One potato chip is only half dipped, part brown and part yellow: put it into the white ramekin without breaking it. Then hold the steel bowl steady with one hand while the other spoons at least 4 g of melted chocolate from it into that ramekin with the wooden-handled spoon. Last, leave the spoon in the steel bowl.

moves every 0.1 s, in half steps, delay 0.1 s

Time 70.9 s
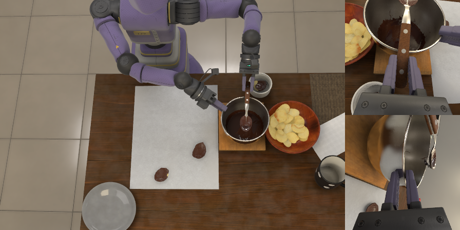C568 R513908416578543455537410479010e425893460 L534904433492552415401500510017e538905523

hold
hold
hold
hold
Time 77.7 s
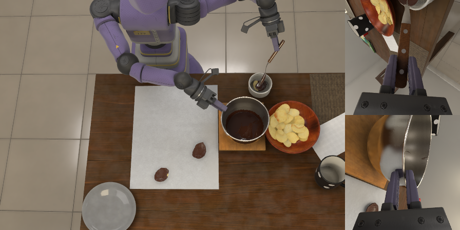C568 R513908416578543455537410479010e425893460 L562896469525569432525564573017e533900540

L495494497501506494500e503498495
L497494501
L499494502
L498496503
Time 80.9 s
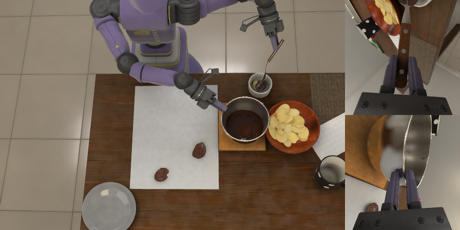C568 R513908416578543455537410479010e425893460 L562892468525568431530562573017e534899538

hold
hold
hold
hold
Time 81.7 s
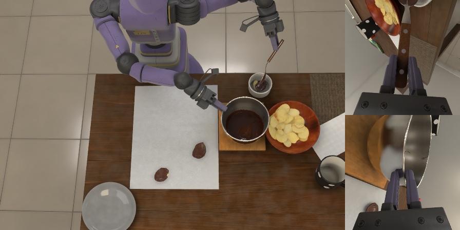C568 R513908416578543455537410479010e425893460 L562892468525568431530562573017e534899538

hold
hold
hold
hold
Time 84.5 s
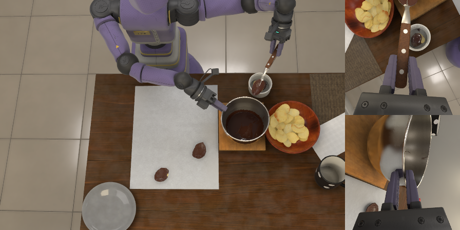C568 R513908416578543455537410479010e425893460 L556883454485585449419519556017e541884507

L451512416512482519500
L455520421514484511500
L467524440526488500500e476486429
L475522461537494490500e470466435
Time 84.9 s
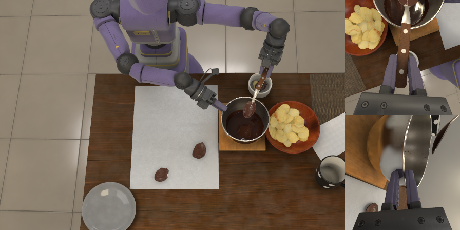C568 R514908416578543455537410479010e425892460 L546887435480589458411502546017e537882491

L483516478541498483500e467448450
L490510489541498478500e463440456
L495510492542498477500e451442449
L495514490544500478500e433450433
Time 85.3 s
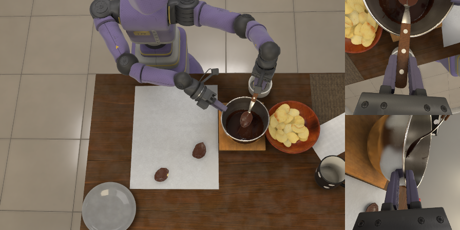C568 R514908416578543455537410479010e425893460 L543891430494599488410499544017e529870480

L495510490536500480500e426468429
L494512494527500486500e420490428
L492512498518500490500e420506432
L494510499507500493500e456512461
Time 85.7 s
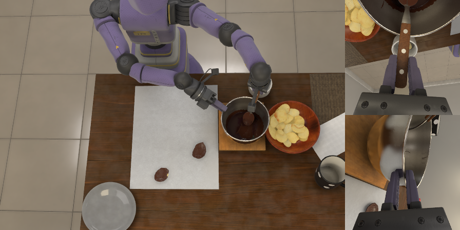C568 R513908416578543455537410479010e425893460 L542894427505599513410499544017e517866469

L497514501499498497500e513506506
L498520503490498505500
L496522502475500510500
L488534493464500518500
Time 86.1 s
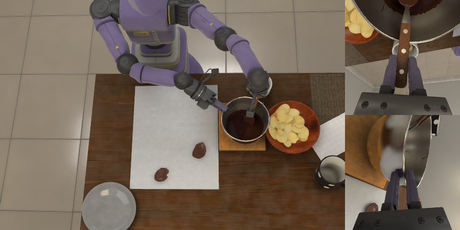C568 R514908416578543455537410479010e425893460 L542897426506599513410500544017e517866469

L484540483453500523500
L489524491446500528500
L497504505435500533500
L506500520421500541500
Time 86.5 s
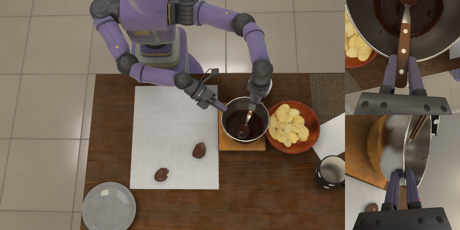C568 R514908416578543455537410479010e425893460 L540904423490597479410501544017e533873486

L512500531415500544500
L512500531427500535500
L509500524450500524500
L506498518476500513500
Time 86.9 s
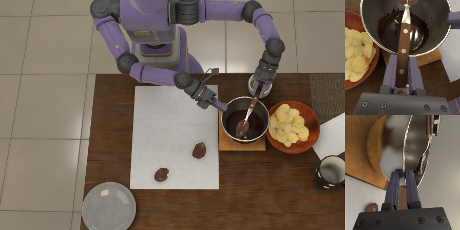C568 R514908416578543455537410479010e425893460 L543904429465559427410501544017e541895514

L503496511
L500496507
hold
hold
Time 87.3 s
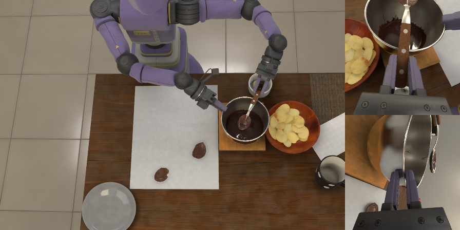C568 R514908416578543455537410479010e425893460 L544903430463553424410500544017e541897516

hold
hold
hold
hold
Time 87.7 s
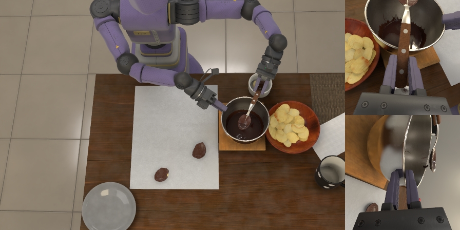C568 R514908416578543455537410479010e425893460 L544903430463553424410500544017e541897516

hold
hold
hold
hold
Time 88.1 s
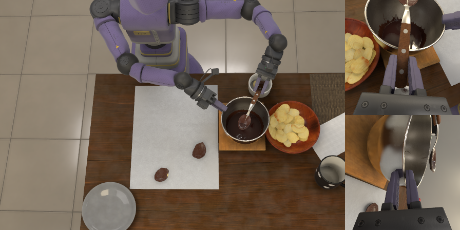C568 R514908416578543455537410479010e425893460 L544903430463553424410500544017e541897516

hold
hold
hold
hold
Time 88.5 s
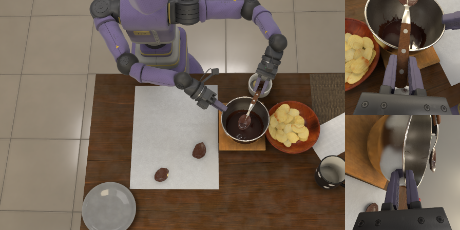C568 R514908416578543455537410479010e425893460 L544903430463553424410500544017e541897516

hold
hold
hold
hold
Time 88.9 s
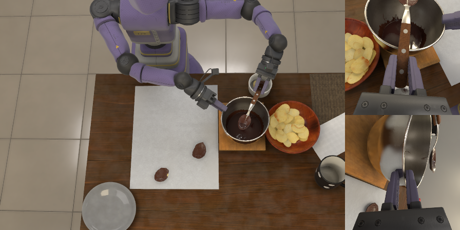C568 R514908416578543455537410479010e425893460 L544903430463553424410500544017e541897516

hold
hold
L504496512500502500500
L509494527
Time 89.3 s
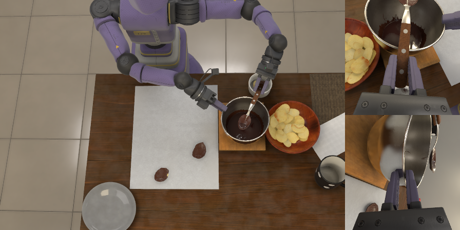C568 R514908416578543455537410479010e425893460 L544903431463553424410500544017e541897516

L520492547501504498500
L532490566504506498500
L540490581504508498500e495514516
L545494588502508497500e496514514
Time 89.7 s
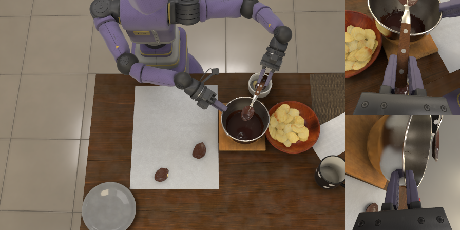C568 R514908416578543455537410479010e425893460 L550902442461554426412501547017e540900521

L545500591503508495500e496508514
L544508590502508492500e497504512
L544518590502508489500e497496520
L543526587502508485500e497486528
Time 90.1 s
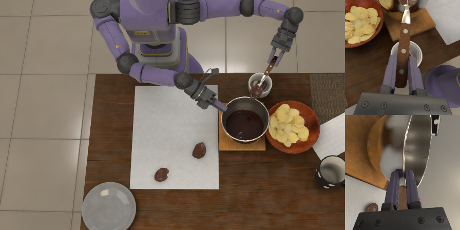C568 R514908416578543455537410479010e425893460 L559902460459557428414503552017e539901524

L540524581502508473500e496480533
L533518569502508462500e489482540
L521508543501508452500
L508496517499508448500
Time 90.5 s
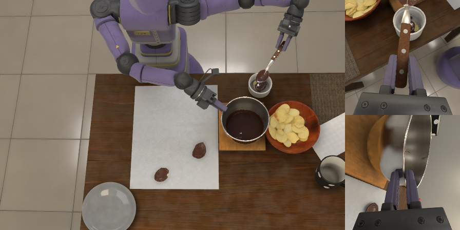C568 R514908416578543455537410479010e425893460 L569908478470566432421523557017e536898534

L499488502499508448500
L495484497501510449500
L493482493500512451500
L490482489500516451500e496506507
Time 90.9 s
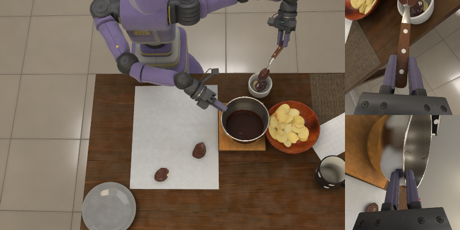C568 R513908416578543455537410479010e425893460 L569906479491574433438548562017e534899539

L489480487501518452500e496510502
L489478487501520452500
L488478485502522454500
L486480484502524454500
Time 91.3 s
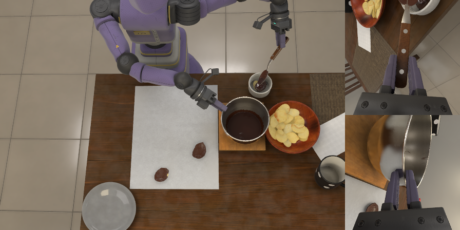C568 R514908416578543455537410479010e425893460 L567902476510574434469566569017e533901540

L485482482504526455500
L484482481504528458500
L484484481505528461500
L486486484504524467500e504500493
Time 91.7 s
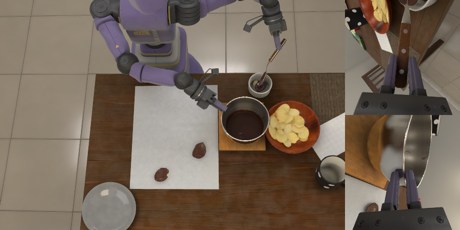C568 R513908416578543455537410479010e425893460 L564898471522571433507568573017e533900541

L488490488502518478500e506502487
L493492493501510487500
L497494498501504494500
L497496501
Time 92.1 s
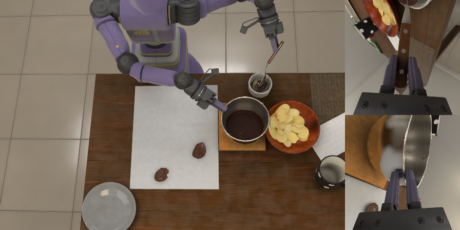C568 R514908416578543455537410479010e425893460 L562895468526568431530562572017e533900540

L499494502
L499494502
L499494502
L498494503
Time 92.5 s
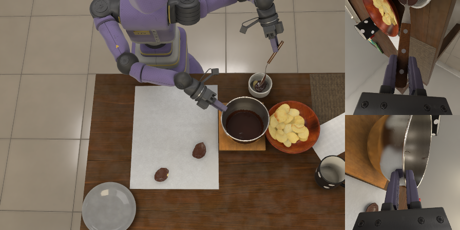C568 R513908416578543455537410479010e425893460 L562895468526568431530562573017e534900539

L496494502
L497494501
L499494502
L499494502
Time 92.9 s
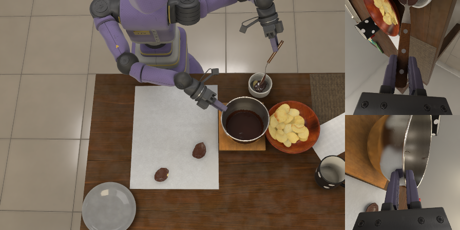C568 R513908416578543455537410479010e425893460 L562894468526568431530562573017e534899539

hold
L499494502
hold
L499494502
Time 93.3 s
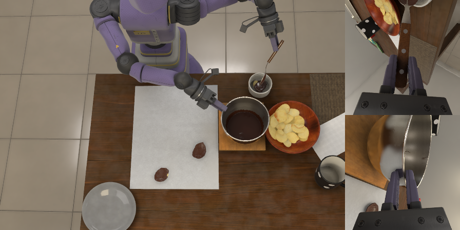C568 R513908416578543455537410479010e425893460 L562893468526568431530562573017e534899539

hold
hold
hold
hold
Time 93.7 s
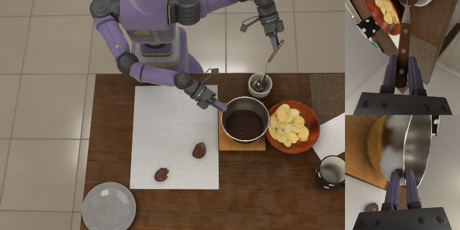C568 R513908416578543455537410479010e425893460 L562892468526568431530562573017e534898538

hold
hold
hold
hold
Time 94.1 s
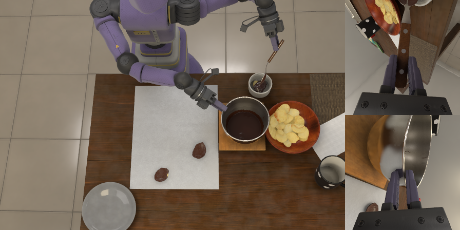C568 R513908416578543455537410479010e425893460 L562892468526568431530562573017e534898538

hold
hold
hold
hold
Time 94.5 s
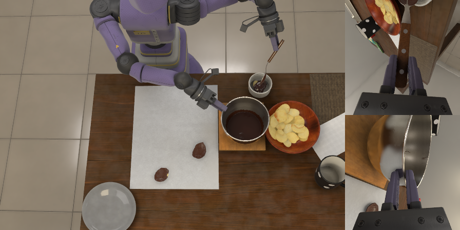C568 R513908416578543455537410479010e425893460 L562892468526568431530562573017e534898538

hold
hold
hold
hold
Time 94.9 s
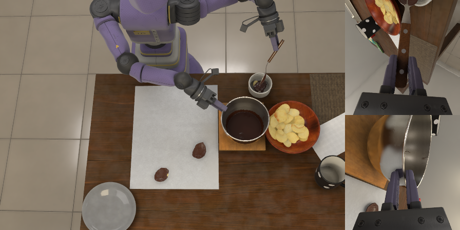C568 R513908416578543455537410479010e425893460 L562892468526568431530562573017e534898538

hold
hold
hold
hold
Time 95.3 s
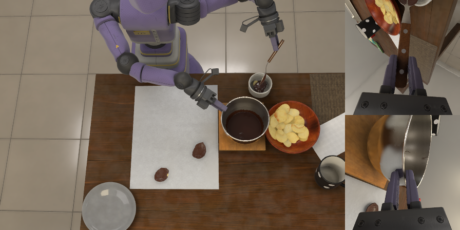C568 R513908416578543455537410479010e425893460 L562892468526568431530562573017e534898538

hold
hold
L499500506500496504500
L501500510498492511500
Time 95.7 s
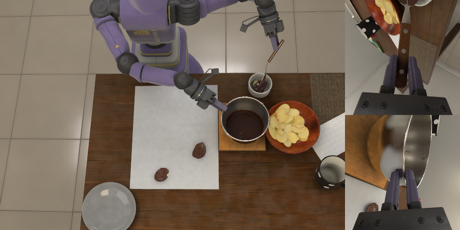C568 R513908416578543455537410479010e425893460 L562892468526568431530562573017e534898538

L507502516495484523500
L513504522495476532500
L513506524495472539500
L514508523495470544500
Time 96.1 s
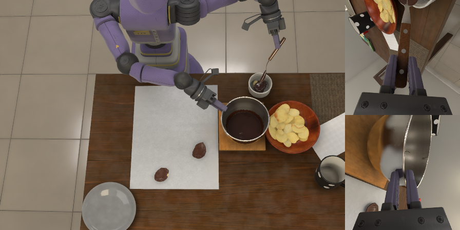C568 R513908416578543455537410479010e425893460 L564893471523570432511567573017e534898539

L512508519497470547500e506496490
L508506514499472548500e508494486
L503500507500474547500e513486480
L498494496503476549500
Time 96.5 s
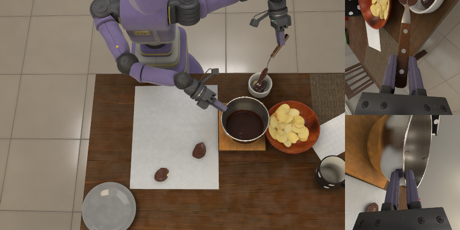C568 R513908416578543455537410479010e425893460 L567895475509575435465564569017e535897537

L486482480509476547500
L478468463512476545500
L469454444515476537500
L459450428518476532500
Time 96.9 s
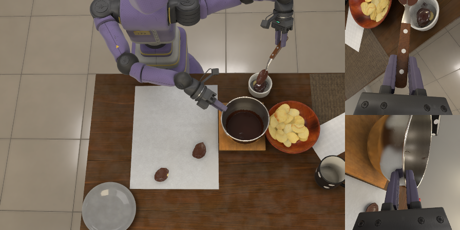C568 R513908416578543455537410479010e425893460 L564890469493580441433540563017e540889525

L454460418516476531500
L451474411515478530500
L449494410510480525500
L449512410509482520500
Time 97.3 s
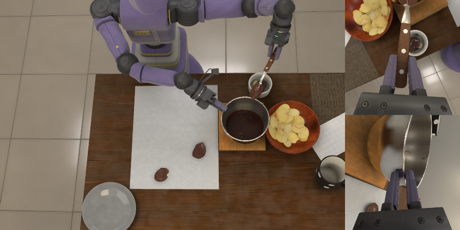C568 R513908416578543455537410479010e425893460 L555883452484585449418517555017e541884508

L452528414515484514500
L455540421520486505500
L467554440530492493500
L478560459538498483500
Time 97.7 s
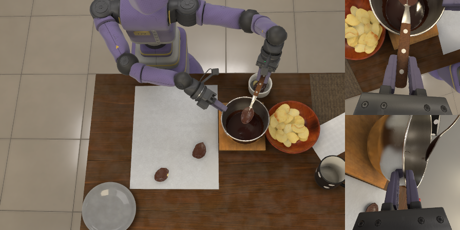C568 R514908416578543455537410479010e425893460 L545889433480589458411501545017e538883492

L483554471535500481500
L485542479527500483500
L491528488518500490500
L494516494508500495500
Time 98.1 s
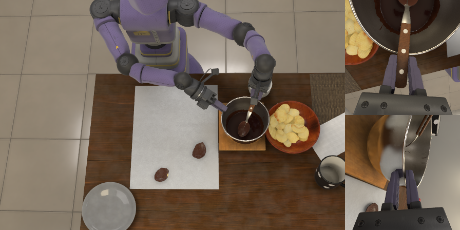C568 R514908416578543455537410479010e425893460 L541902425492598483410500544017e532883480

L496506500502500497500
hold
L498498503500500500500
hold
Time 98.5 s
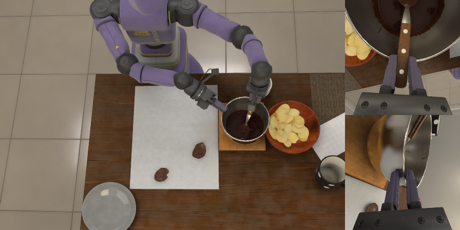C568 R514908416578543455537410479010e425893460 L540904423495599487410501544017e531883478

hold
hold
hold
hold
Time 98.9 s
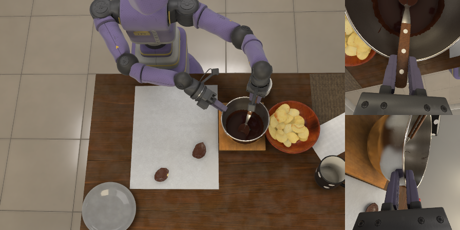C568 R514908416578543455537410479010e425893460 L540904423494599487410501544017e531883478

hold
hold
hold
hold
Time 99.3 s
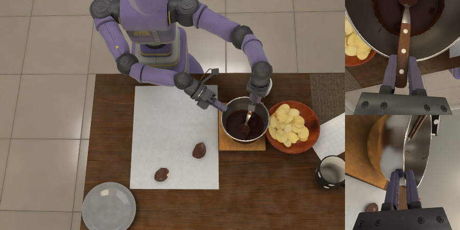C568 R514908416578543455537410479010e425893460 L540904423494599487410501544017e531883478

hold
hold
hold
hold
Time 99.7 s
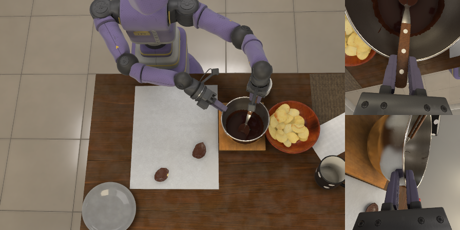C568 R514908416578543455537410479010e425893460 L540904423494599487410501544017e531883478

hold
hold
hold
hold
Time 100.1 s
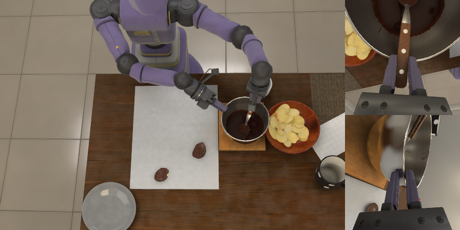C568 R514908416578543455537410479010e425893460 L540904423494599487410501544017e531883478

hold
hold
hold
hold
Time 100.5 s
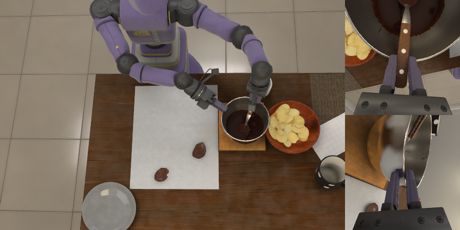C568 R514908416578543455537410479010e425893460 L540904423494599487410501544017e531883478

hold
hold
hold
hold
